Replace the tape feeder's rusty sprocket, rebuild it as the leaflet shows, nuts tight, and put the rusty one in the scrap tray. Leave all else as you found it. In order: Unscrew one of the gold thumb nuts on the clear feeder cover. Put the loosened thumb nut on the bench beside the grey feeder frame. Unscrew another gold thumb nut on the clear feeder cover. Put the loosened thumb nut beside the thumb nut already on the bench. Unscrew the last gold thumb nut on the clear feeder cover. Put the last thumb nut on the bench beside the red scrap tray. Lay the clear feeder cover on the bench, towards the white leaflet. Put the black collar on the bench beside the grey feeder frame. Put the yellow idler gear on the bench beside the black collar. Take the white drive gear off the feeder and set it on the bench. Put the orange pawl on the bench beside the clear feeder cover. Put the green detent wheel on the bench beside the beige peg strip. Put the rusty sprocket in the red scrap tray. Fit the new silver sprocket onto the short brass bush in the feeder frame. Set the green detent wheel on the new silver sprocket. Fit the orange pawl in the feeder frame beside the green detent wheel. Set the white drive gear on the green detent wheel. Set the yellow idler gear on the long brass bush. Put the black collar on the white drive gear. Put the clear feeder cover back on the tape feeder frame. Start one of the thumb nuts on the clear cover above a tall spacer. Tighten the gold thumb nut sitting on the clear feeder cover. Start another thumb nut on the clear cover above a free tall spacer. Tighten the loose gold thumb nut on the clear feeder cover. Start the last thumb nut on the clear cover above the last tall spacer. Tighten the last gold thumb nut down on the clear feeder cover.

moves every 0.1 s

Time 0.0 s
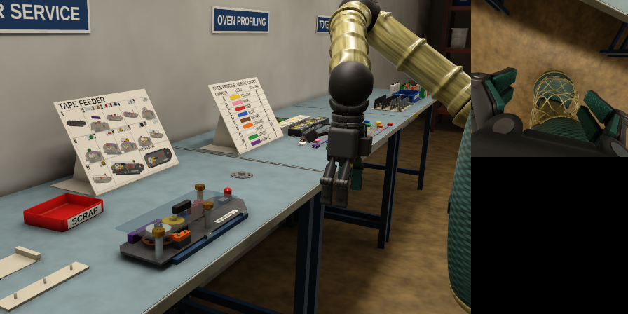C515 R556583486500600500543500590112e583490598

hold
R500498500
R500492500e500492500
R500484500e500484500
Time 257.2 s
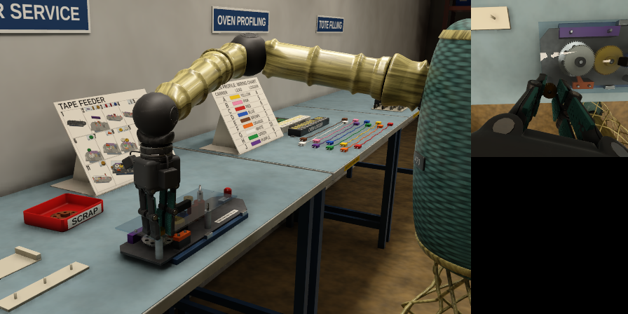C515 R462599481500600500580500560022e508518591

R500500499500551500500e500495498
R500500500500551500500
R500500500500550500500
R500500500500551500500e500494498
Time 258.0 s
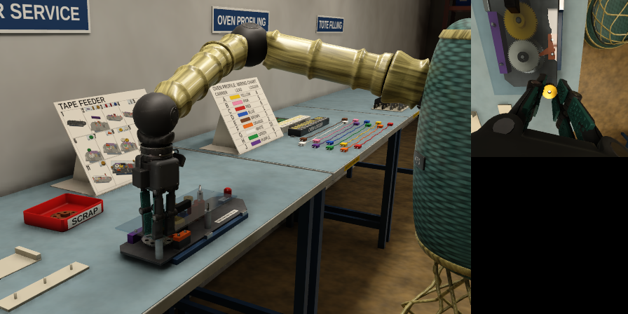C515 R462599481500600500562500421022e508511589

R500500500500551501500
R500500500500551500500
R500500499500551500500
R500500499501550500500
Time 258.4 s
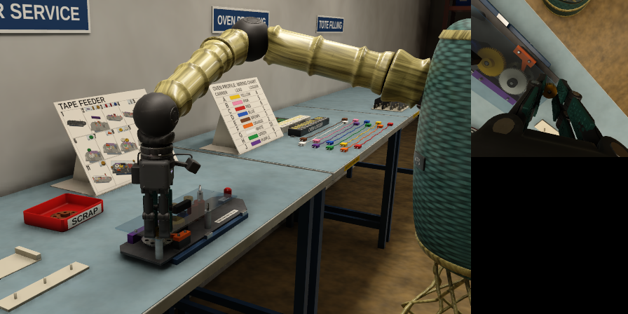C515 R462599481500600500489500401022e509508588

R500500500501550500500e500492495
R500500500500551500500
R500500500500551500500
R500500500501551500500
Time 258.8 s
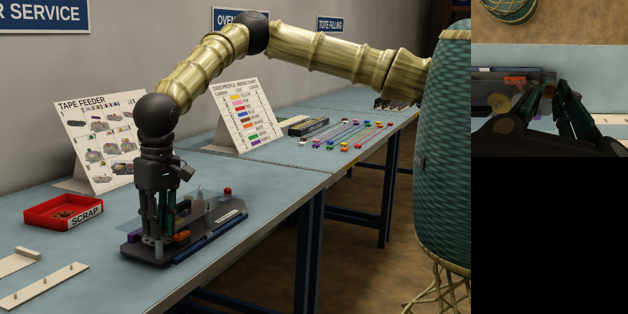C515 R462599481500600500423500436022e509503586

R500500500501547500500
R500500500501542500500e501491495
R500500500501528500500
R500500500500511500500
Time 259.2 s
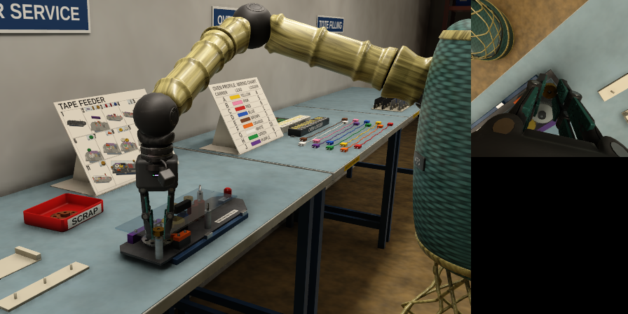C515 R462599481500600500400500491022e510499584

hold
hold
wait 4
R500500501500484500515
R500500501500467500508
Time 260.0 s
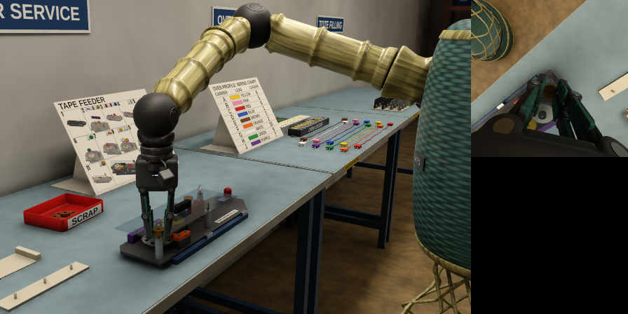C515 R462599481500600500401500483027e510500584

R500500500500456500500
R500500499500451500500
R500500499500450500500e498513505
R500500499500449500500
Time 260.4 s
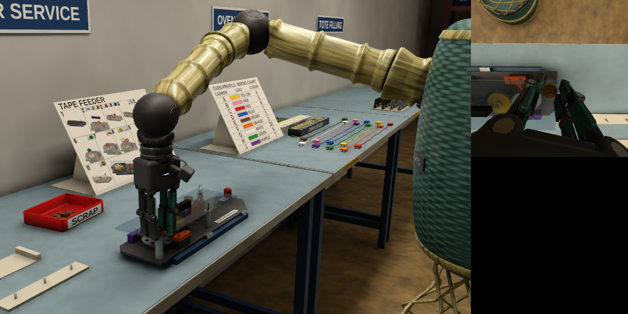C515 R462599481500600500436500423030e509504586

R500500500500449500500
R500500500500449500500
R501500500500449500500e499512504
R501500500500449500500
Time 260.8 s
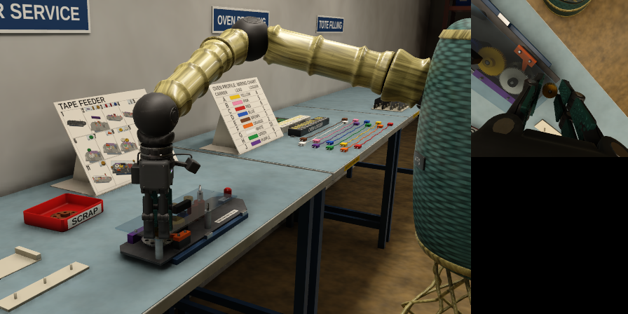C515 R462599481500600500509500400030e509509588

R500500500500449500500
R500500499500450500500
R500500499500450500500e499511503
R500500499500449500500
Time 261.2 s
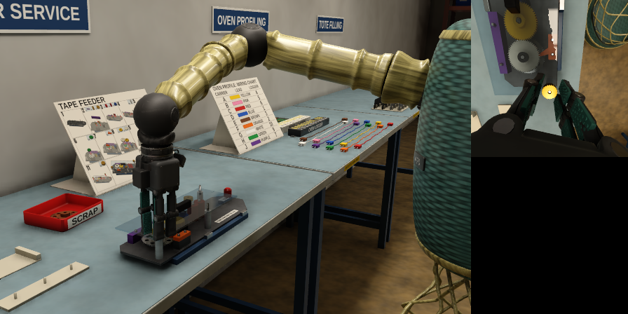C515 R462599481500600500576500435030e508513589

R500500500500449500500
R500500500500449500500
R501500500500450500500
R500500500500449499500e499508501
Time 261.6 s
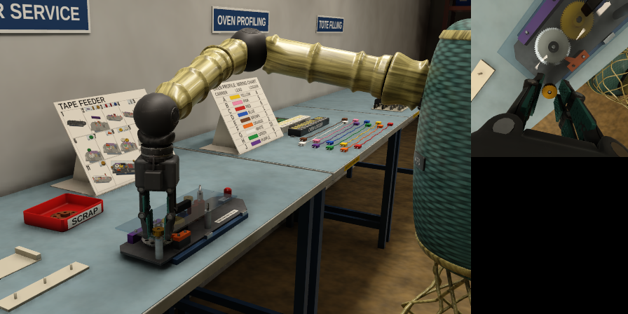C515 R462599481500600500600500507030e508516590

R500500500500449499500
R500500500500449500500
R500499500500449500500e500509503
R500500500500450500500
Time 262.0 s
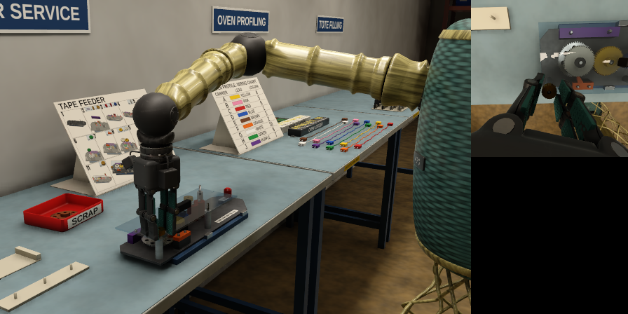C515 R462599481500600500566500575030e508519591

R500501500500450500500
R500499499500449500500
R501499499500449500500
R501500499500449500500e500507502
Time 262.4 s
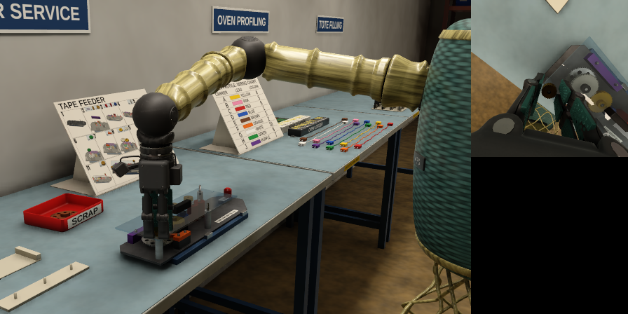C515 R462599481500600500495500600030e508521591

R500501500500449500500
R500501500500453500500
R500499499500459500500
R500499499500473500500
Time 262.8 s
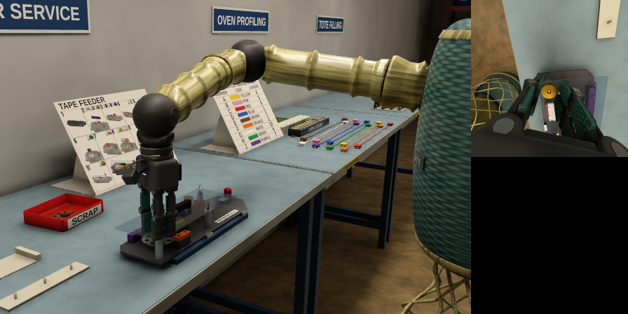C515 R462599481500600500431500573030e508523592

R500500500500489500500
hold
hold
R501499499500516500489
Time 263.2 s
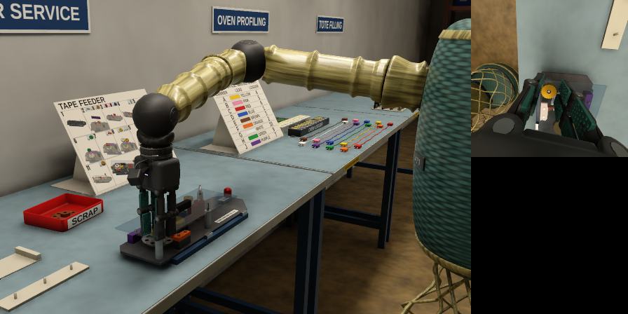C515 R462599481500600500424500565030e508523592

R500499499500534500500e500500500
R500500500500544500500
R500500500500549500500
R500500500501550500500
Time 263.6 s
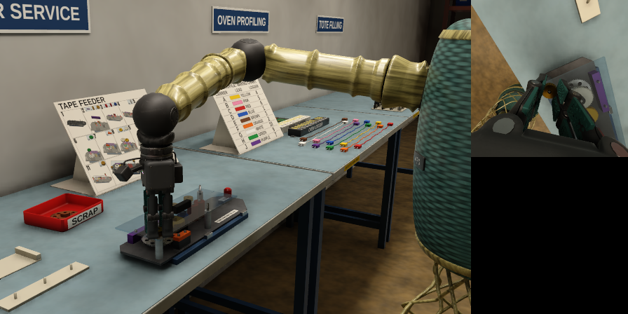C515 R462599481500600500476500597022e508522592

R500500500501551500496e500496499
R500500500500551500500
R500500500500551500500
R500500500500551501500
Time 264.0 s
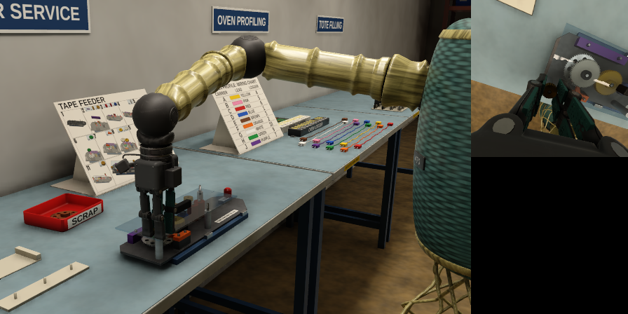C515 R462599481501600500551500586022e508520591

R500500500500551500500
R500500500500551500500e500495498
R500500500500551500500
R500500500501551500500
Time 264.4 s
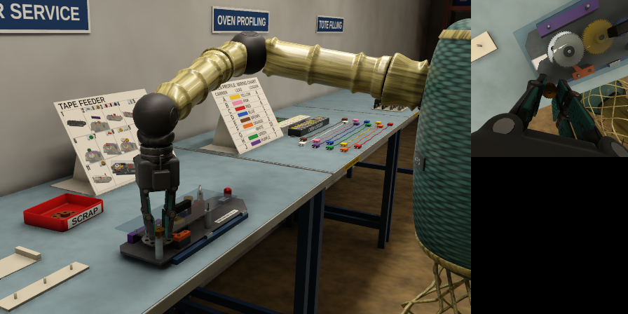C515 R462599481500600499597500525022e508517591

R500500500501551500500e500495498
R500500500500551500500
R500500501500550500500
R500500501500551500500
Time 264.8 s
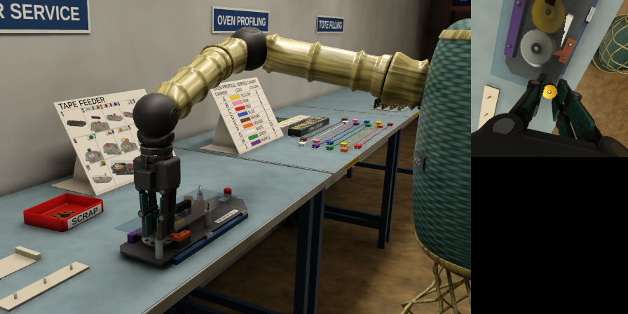C515 R462599481500600499587500451022e508514590

R500499500500551500500
R500499500501551500500e500494497
R500499500501551500500
R500499500500551500500
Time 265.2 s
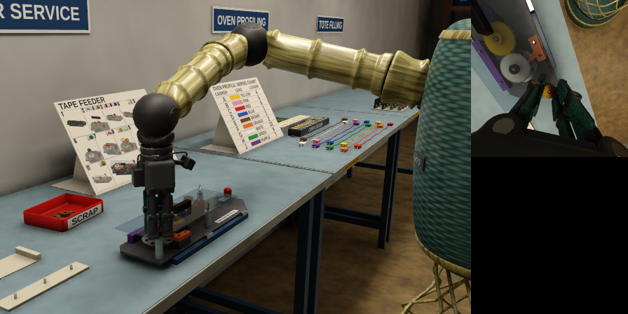C515 R462599481500600500527500404022e509511589

R500499500500551500500
R500499500501550500500
R500499500501550500500
R500499500501551500500e501490496
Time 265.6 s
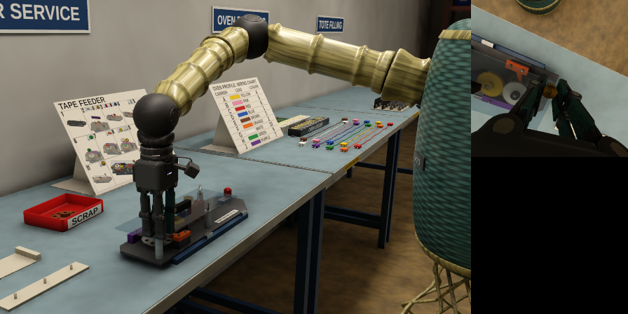C515 R462599481500600500453500412022e509506587

R500499501501551500500
R500499501501551500500
R500499500501547500500
R500499500501542500500
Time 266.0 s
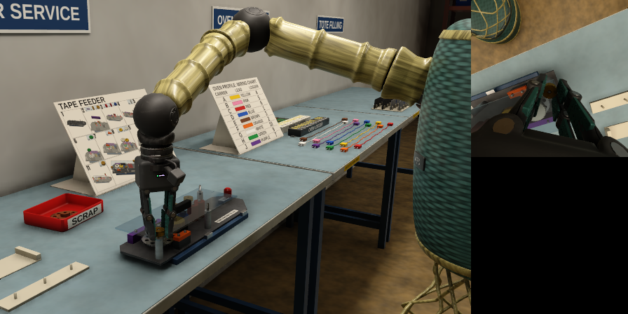C515 R462599481500600500405500468022e510501585

R500499500501528500500e500495496
R500499500500512500500
hold
hold
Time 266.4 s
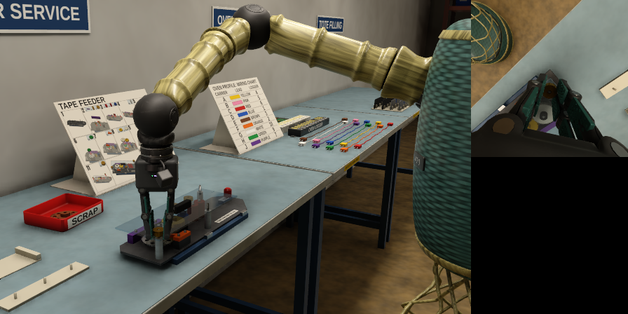C515 R462599481500600500400500494022e510500584

R500499500500483500515
R500499500500466500508
R500499500500456500500
R500500500500451500500
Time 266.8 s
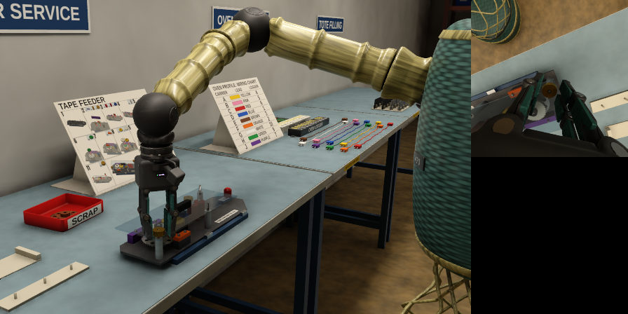C515 R462599481500600500412500453029e510503586

R500500500500450500500
R501500500500450500500e499513506
R501501500500449500500
R500500500500449500500
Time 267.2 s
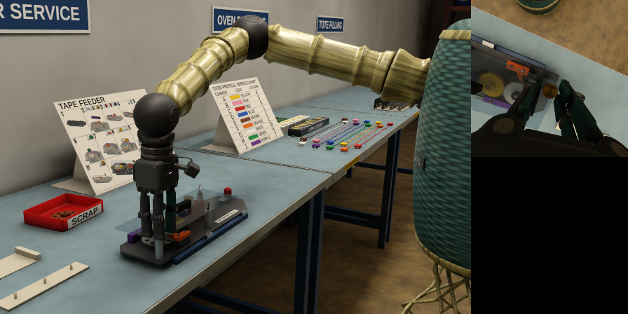C515 R462599481500600500470500405030e509508588

R500500499500449500500
R500500499500449500500
R500500500500449500500e499512504
R500500500500449500500
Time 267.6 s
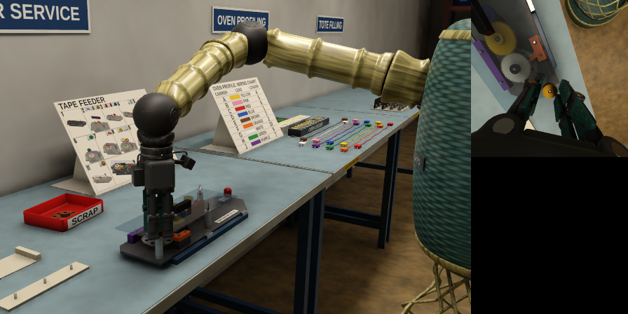C515 R462599481500600500546500411030e509511589

R500500500500449500500
R500499499500449500500
R501500499500449500500
R500500500500450500500e500510504
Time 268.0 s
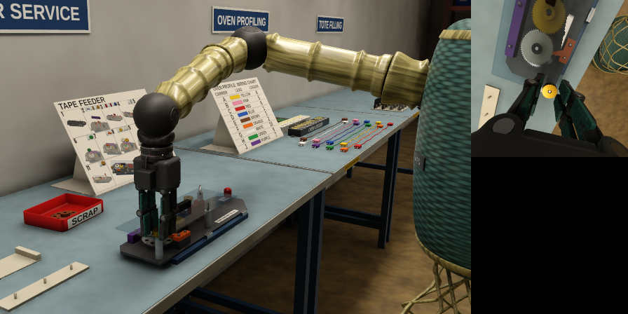C515 R462599481500600500595500469030e508514590

R500500500500450500500
R500501500500449499500
R500500500500449500500
R500499500500449500500
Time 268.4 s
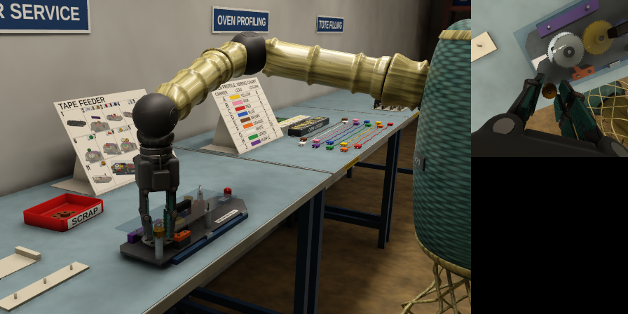C515 R462599481500600500590500544030e508518591

R500499500500449500500e499509501
R500500499500449500500
R501501500500449500500
R501500500500449500500
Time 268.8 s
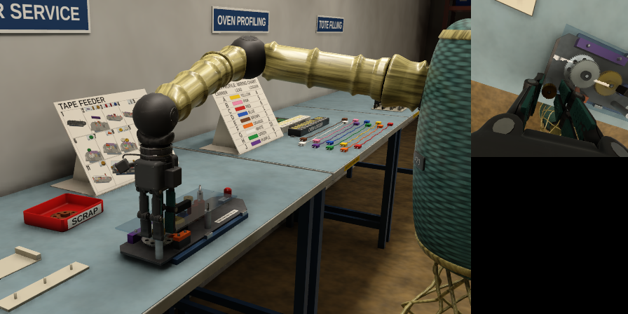C515 R462599481500600500533500594030e508520591

R500500500500449500500
R500500499500450500500e499508500
R500500499500450500500
R500500500500453500500
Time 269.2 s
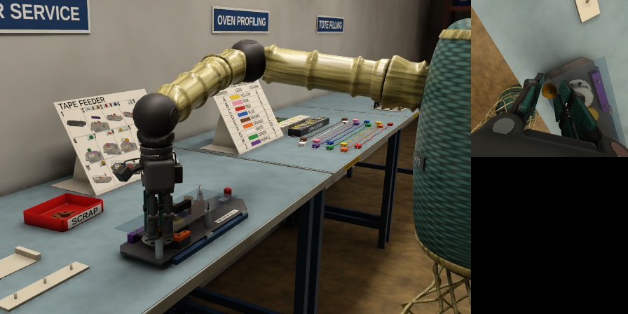C515 R462599481500600500458500591030e508523592

R500499500500458500500
R501500499500472500500
R500500499501489500500
hold
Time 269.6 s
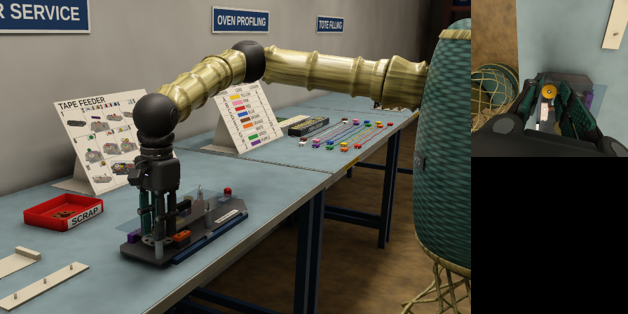C515 R462599481500600500424500565030e508523592

R500499500500500500500
hold
R501500500500501500479
R501500500500512500500
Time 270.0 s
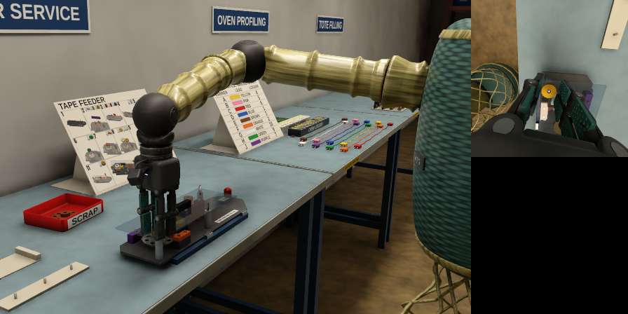C515 R462599481500600500425500566029e508523592

R500500500500528500500e500501500
R499499500500540501500
R499499500500547501500
R499499500500551500500
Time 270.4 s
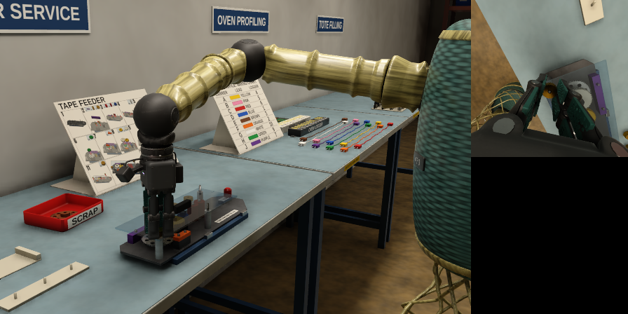C515 R462599481500600500470500595022e508522591

R499499500500551500500e500496499
R499499500500551500500
R500499501500552500500
R500499501500551500500e500496499
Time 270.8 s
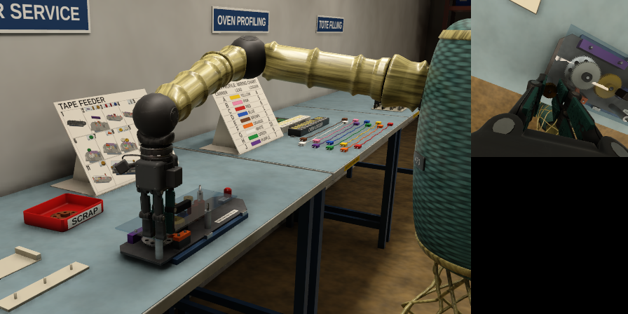C515 R462599481500600500546500589022e508520591

R500499501501551500500
R500499501501551500500
R500499501501551500500
R500499501501551500500e500495498
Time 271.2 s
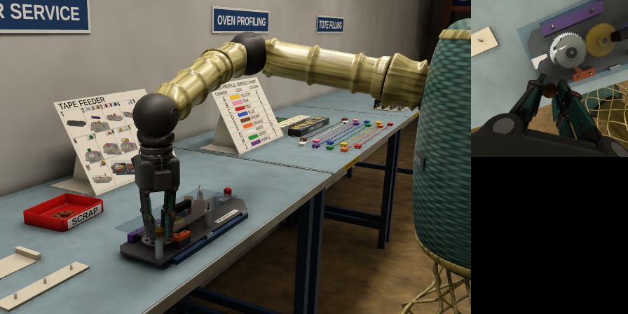C515 R462599481500600500595500532022e508517591

R500499501501551500500
R500499501501551500500
R500499501501551500500
R500499501500551500500
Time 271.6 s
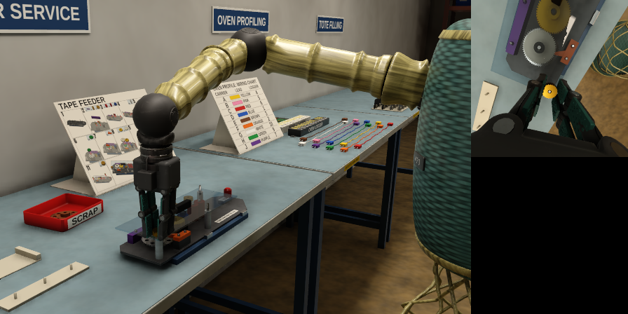C515 R462599481500600500590500456022e508515590

R500499501500551500500e500493497
R500499501501552500500
R500499501501552500500
R500499500501551500500e501492498
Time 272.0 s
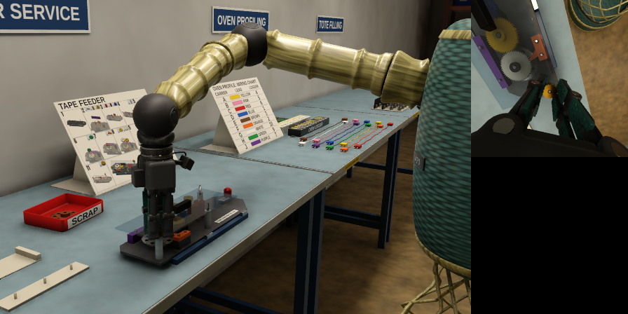C515 R462599481500600499533500405022e509511589

R500499500501551500500
R500499500501551500500
R500499500501551500500
R500499500500551500500
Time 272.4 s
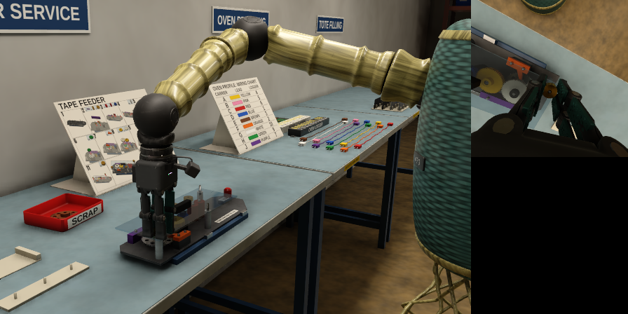C515 R462599481500600500459500409022e509507587

R500499500500542500500
R500500500500496500500
hold
hold
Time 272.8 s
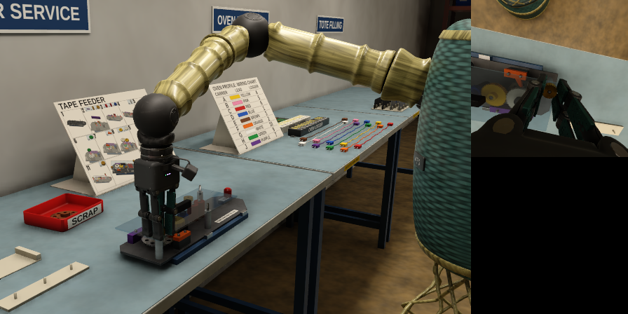C515 R462599481500600500444500417021e509506587

hold
hold
R500500500500499500515
R500500500500499500511
hold
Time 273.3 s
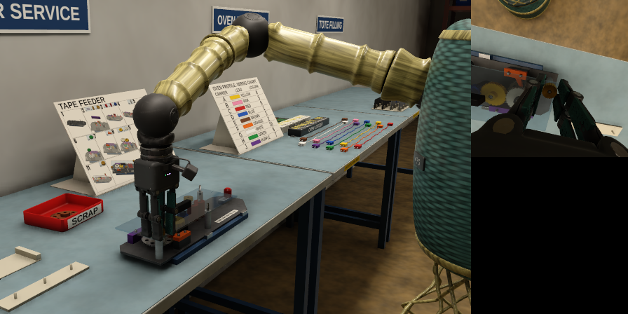C515 R462599481500600500445500416033e509506587

R500499500
R500493500
R500487500
R501483502501497500500
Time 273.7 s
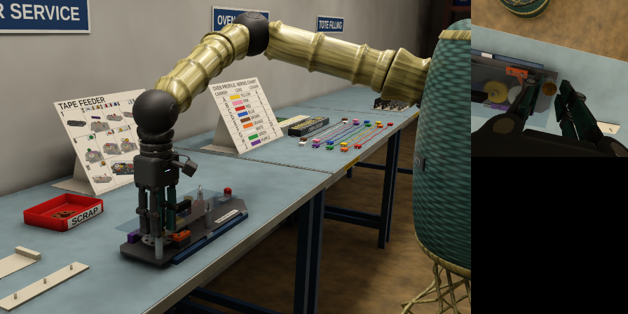C515 R462596481500600500445500416032e510504587

R501482506501494500500
R502488516500490500500
R503495526500487500500
R503500538500482500500e514507534
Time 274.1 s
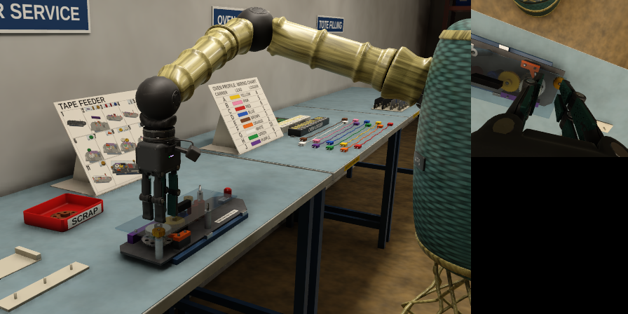C515 R462591488500600500458500409032e513502593

R504501546500478500500e518509540
R505502551500476499500e522508543
R506501551500476499500e524507542
R505501551500476500500e526507541
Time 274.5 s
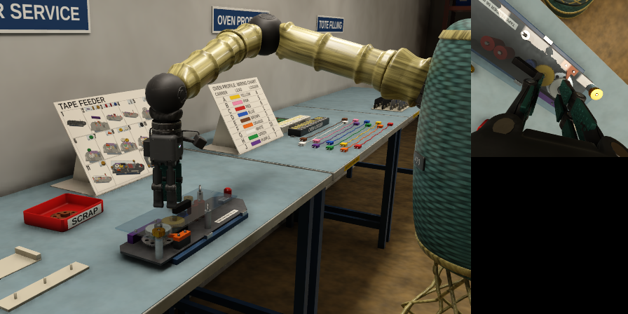C515 R463592510500600500492500400032e521506612

R505501552500475500500e527508539
R505500552501475499500
R505500551501476500500
R504501551500476500500
